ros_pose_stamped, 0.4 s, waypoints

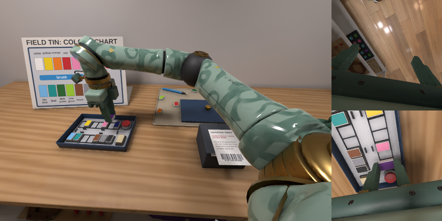R 627 -195 57, 0 0 -100, 64 -77 0, 29. L 338 308 105, -2 0 -100, 0 100 0, 110. Base. Head -46 37. Camera 221 -62 368, 55 -57 -61, -72 -69 0
right_pose: {position: {x: 0.6268, y: -0.1953, z: 0.0565}, orientation: {x: -0.939, y: -0.343, z: 0.001, w: 0.001}}
right_gripper: {position: 0.0287}
left_pose: {position: {x: 0.3380, y: 0.3083, z: 0.1050}, orientation: {x: 0.001, y: -1.000, z: 0.000, w: 0.012}}
left_gripper: {position: 0.1100}
base: {forward: 0.0000, left: 0.0000, turn_left: 0.000}
head: {pan: -0.807, tilt: 0.654}

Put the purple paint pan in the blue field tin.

right_pose: {position: {x: 0.6307, y: -0.1896, z: 0.0534}, orientation: {x: -0.940, y: -0.340, z: -0.003, w: 0.003}}
right_gripper: {position: 0.0000}
left_pose: {position: {x: 0.3377, y: 0.3079, z: 0.1053}, orientation: {x: 0.001, y: -1.000, z: 0.001, w: 0.012}}
base: {forward: 0.0000, left: -0.0001, turn_left: 0.000}
